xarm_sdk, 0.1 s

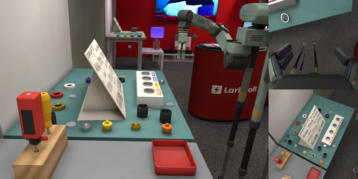R 529 -89 145, 0 0 -100, 0 -100 0, 120. Base. Camera 522 1311 413, 20 -92 -34, -98 -22 3
arm.set_servo_cartesian([528.8, -88.5, 144.8, -180.0, 0.0, 0.0])
arm.set_gripper_position(850)
base.move(0.0, 0.0, 0.0)

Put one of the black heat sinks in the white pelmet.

arm.set_servo_cartesian([528.8, -88.6, 144.8, -180.0, 0.0, 0.0])
base.move(2.8, 2.8, 0.2)
